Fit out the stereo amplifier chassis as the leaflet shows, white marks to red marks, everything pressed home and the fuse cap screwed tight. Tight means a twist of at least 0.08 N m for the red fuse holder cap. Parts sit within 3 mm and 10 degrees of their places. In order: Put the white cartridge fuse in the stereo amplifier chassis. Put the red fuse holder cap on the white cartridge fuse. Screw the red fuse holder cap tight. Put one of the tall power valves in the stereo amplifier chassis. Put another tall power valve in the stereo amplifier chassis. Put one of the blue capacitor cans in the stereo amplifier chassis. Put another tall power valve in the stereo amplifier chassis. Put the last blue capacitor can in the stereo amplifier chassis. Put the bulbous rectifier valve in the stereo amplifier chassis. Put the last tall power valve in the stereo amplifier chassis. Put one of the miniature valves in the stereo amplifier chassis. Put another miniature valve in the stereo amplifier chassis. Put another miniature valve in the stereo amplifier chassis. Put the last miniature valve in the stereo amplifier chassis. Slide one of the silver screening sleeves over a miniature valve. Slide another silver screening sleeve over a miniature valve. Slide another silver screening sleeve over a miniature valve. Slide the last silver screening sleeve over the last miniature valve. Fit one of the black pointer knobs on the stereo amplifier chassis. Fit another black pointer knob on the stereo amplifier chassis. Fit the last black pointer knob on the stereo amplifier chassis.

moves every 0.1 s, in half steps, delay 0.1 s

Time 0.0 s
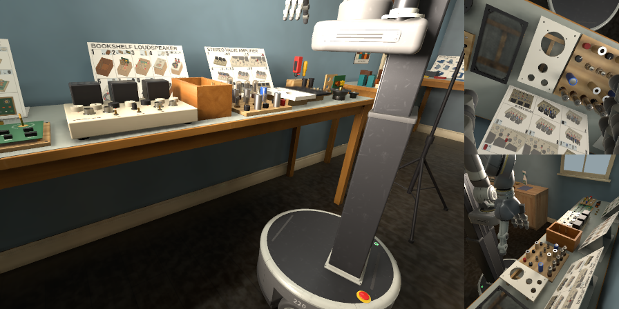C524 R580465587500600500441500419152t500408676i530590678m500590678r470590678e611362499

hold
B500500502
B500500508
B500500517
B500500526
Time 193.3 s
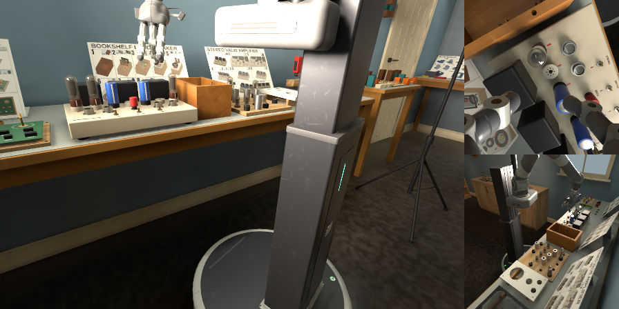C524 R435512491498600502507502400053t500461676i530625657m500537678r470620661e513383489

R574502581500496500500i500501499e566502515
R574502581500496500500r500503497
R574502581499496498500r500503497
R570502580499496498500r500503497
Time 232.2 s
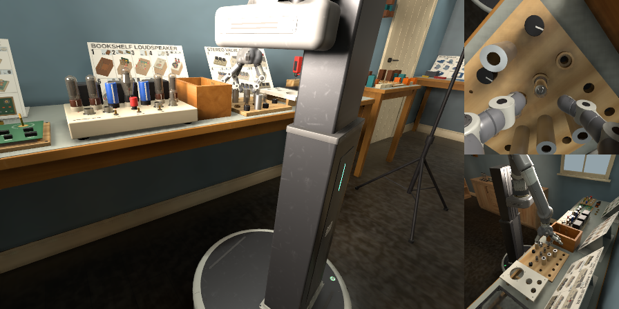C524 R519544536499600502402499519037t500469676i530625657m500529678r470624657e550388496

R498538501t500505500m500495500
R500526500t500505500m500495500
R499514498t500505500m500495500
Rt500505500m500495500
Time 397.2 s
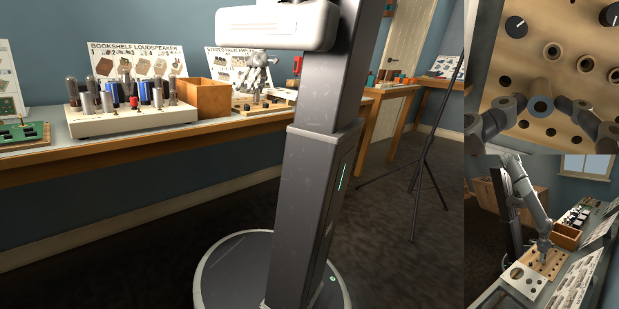C524 R533548563500600500439500421031t500471676i530625657m500526678r470623659e560403505

Rt500501500m500495500
Rt500506498i500499501m500491497r500501499
Rt500518493i500494505m500473488r500498501
Rt500530487i500493506m500458477r500495504
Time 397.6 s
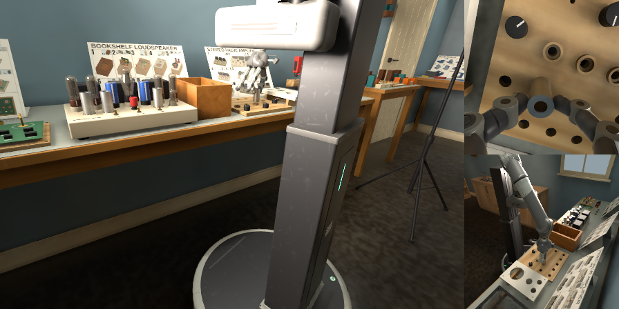C524 R533548563500600500439500421027t500472676i530624657m500523678r470622659e560403505

Rt500532485i500493506m500455474r500492506
Rt500532485i500492506m500455474r500494505
Rt500531486i500492506r500496503
Ri500492506m500454474r500498501
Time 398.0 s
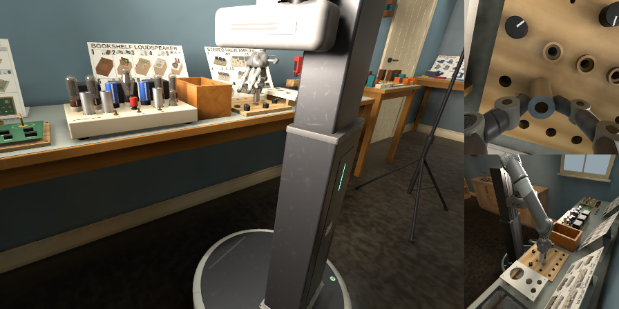C524 R533548563500600500439500421024t500475675i530615665m500522677r470610669e560403505

Ri500492505r500498501
Ri500492505r500498501
Rr500495503
R500498500i500493504r500495503
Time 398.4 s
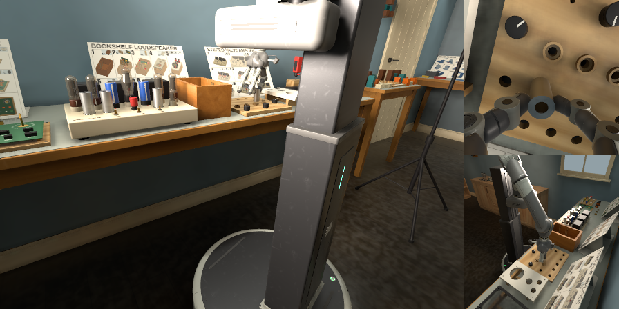C524 R533548563500600500439500421024t500475675i530606671m500522677r470608670e560403505

R500496500
R500490500r500496502
R500472500i500497501
R499450498
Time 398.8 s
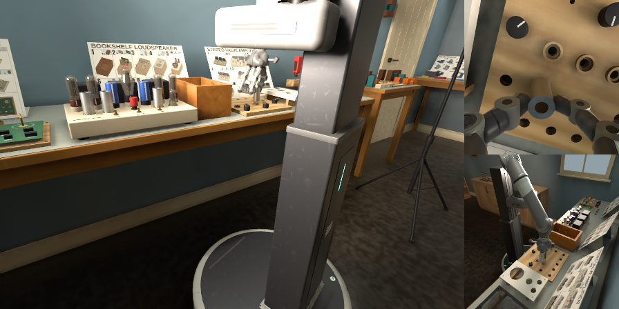C524 R533546563500600500439500421024t500475675i530600674m500522677r470603673e560402504

R494424496i500497501r500497501e505456465
R488406489i500496501r500497501e502446453
R466416467e487442452
R442438443r500496502
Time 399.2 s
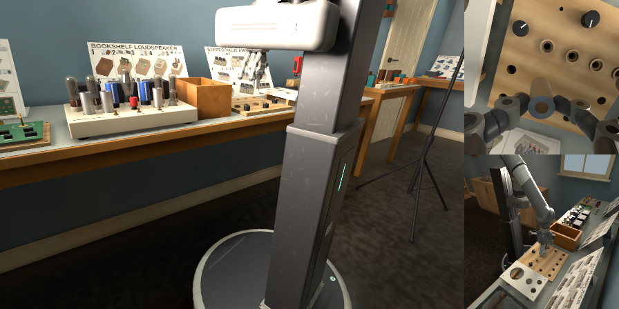C524 R531529561500600500438500421024t500475675i530596676m500522677r470599675e561393497

R427456431
R424466428
R424470426
R423470424
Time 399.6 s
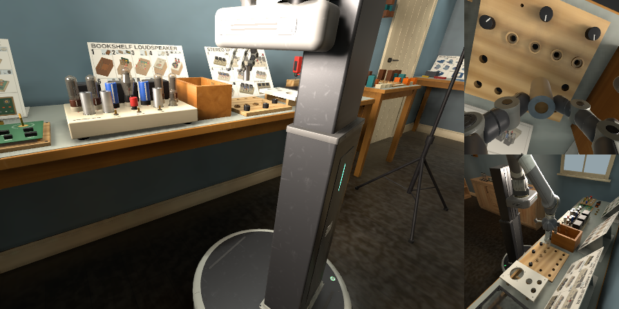C524 R516519546500600500438500421024t500475675i530594676m500522677r470595676e553381487

R423470424
R424470426
R424470428
R426470427
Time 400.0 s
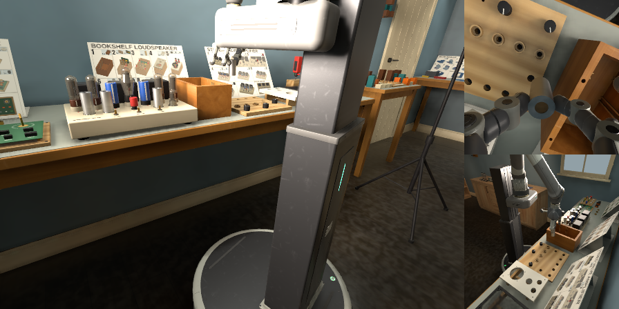C524 R499513529500600500438501421024t500475675i530594676m500522677r470595676e544373478

R424470426
R423470424e471480463
R424470426e474482464
R424470428e471484463
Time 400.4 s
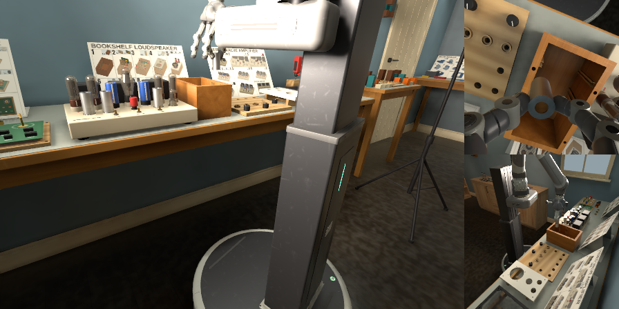C524 R483506512500600500438500421024t500475675i530594676m500522677r470595676e536367468

R424470426e472486465
R424468426
R424468428498494501500
R424470428498486501500
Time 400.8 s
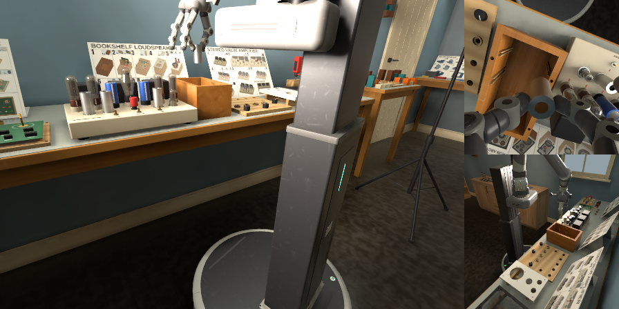C524 R466499495501600500439501421024t500475675i530594676m500522677r470595676e530363459

R425472430498476501500
R430480432498470501500
R445516446499472503500
R461556462499478503500
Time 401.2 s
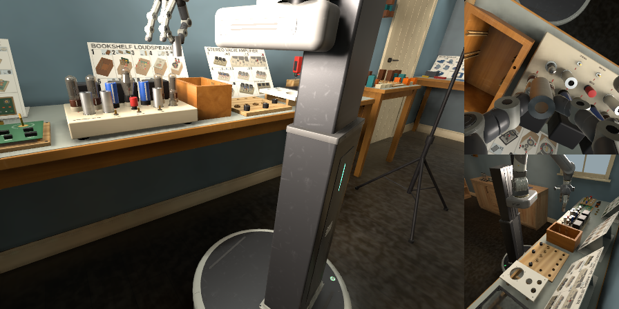C524 R450494480500600500455500411024t500475675i530594676m500522677r470595676e524363456

R479588481498486501500
R492600496
R500586500
R502562499
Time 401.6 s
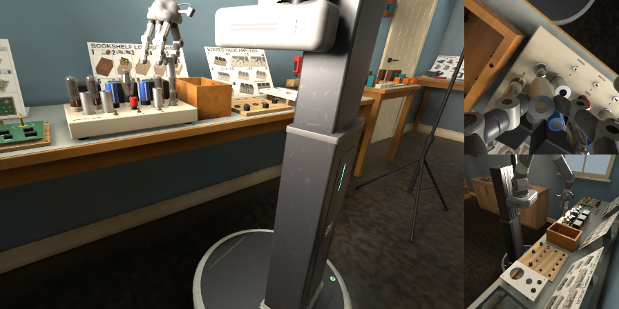C524 R446514476501600499462499407024t500475675i530594676m500522677r470595676e514370471

R504532499
R502510499
R503500501
hold
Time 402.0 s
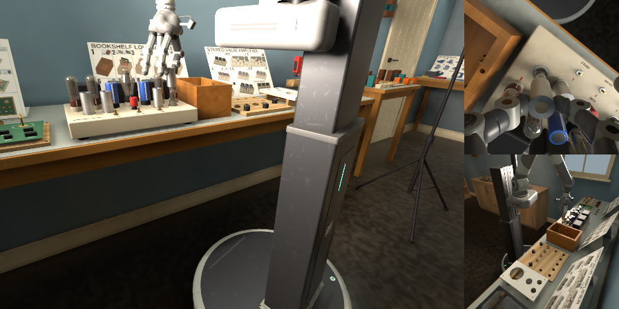C524 R447520476500600499462499408024t500475675i530594676m500522677r470595676e509374475

hold
hold
R501506502498500501500
R501514502494500502500
R501530502
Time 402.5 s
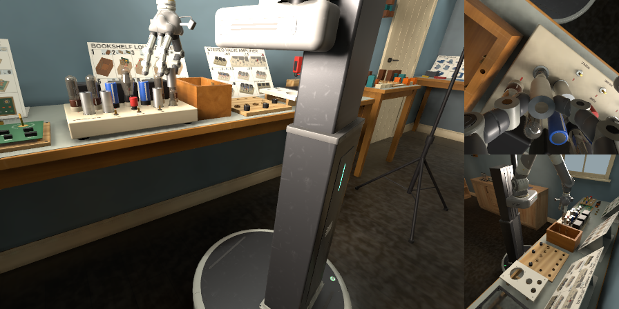C524 R447520476500600499462499408024t500475675i530594676m500522677r470595676e509374475

R501544502e480526530
R499546498
R499540498
R500528500
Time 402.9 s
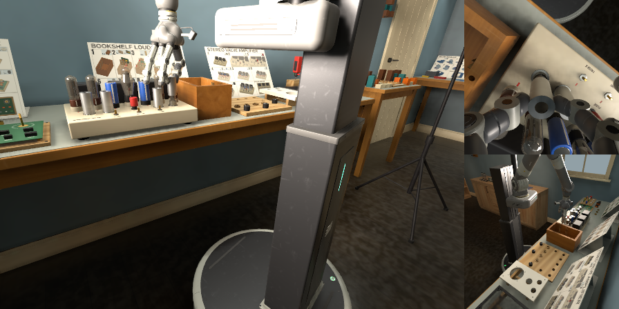C524 R447529476500600497462497408024t500475675i530594676m500522677r470595676e506380481

R500518500
R500510500
R500508500
hold
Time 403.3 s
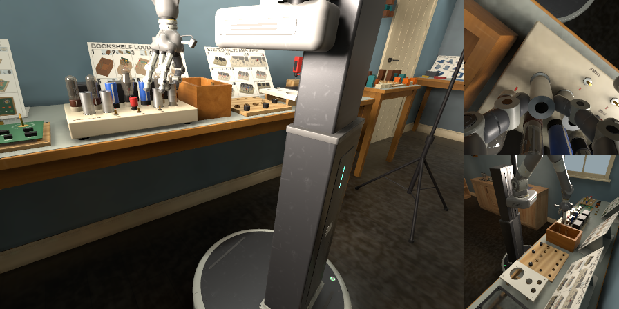C524 R447533476499600497462497408024t500475675i530594676m500522677r470595676e502382483

hold
hold
R502506499
R500514500
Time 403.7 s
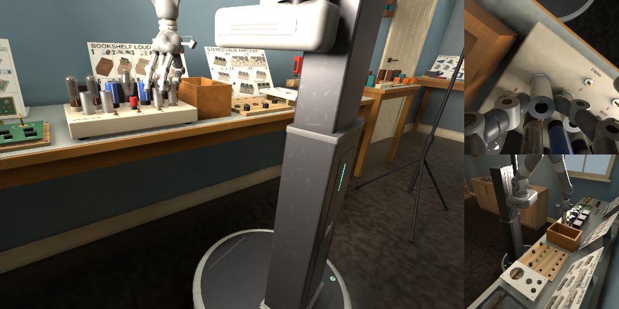C524 R447534476499600497462497408024t500475675i530594676m500522677r470595676e502382483

R500518500
R500516500
R500516500
R500522500
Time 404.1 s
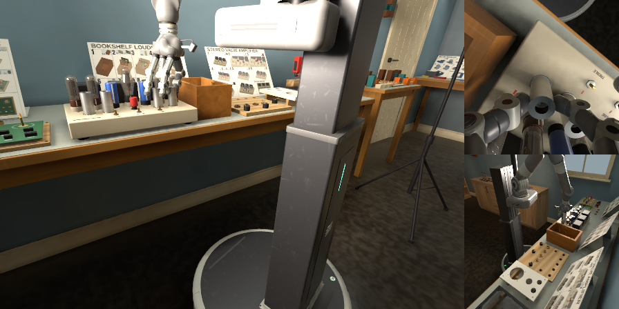C524 R447536476499600497462497408024t500475675i530594676m500522677r470595676e500384484

hold
hold
R500504500
R500496500
